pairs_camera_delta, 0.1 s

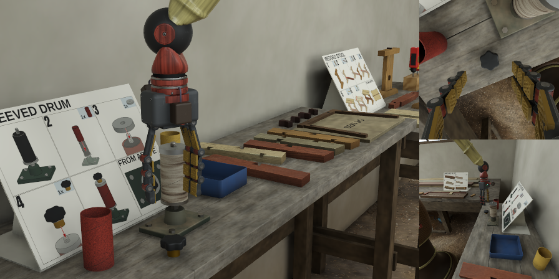R -69 88 1047, 0 97 25, 82 -14 55, 74. Camera 475, -1 -97 -25

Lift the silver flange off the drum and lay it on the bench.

position x=-2 y=-56 z=-6 rotation rx=+0.1 ry=+7.0 rz=+1.2
